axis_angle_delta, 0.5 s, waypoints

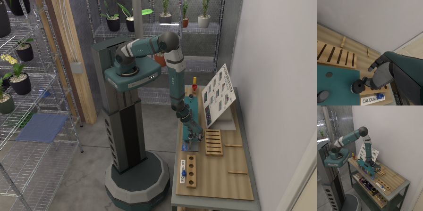R 517 139 145, 2 1 -100, 97 26 2, 11, tips 18 31 123, 15 72 126, 6 43 74. Base. Camera 1232 -623 1236, -63 45 -63, 60 80 -3

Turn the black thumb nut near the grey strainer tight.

position: -2.8 0.1 -0.1; rotation: -0.08 -0.11 0.99 1.0; gripper: 2.5; thumb: -0.6 -1.4 0.2; index: 0.0 -0.1 0.0; middle: 0.0 0.0 -0.1
base: 0.0 0.0 0.0
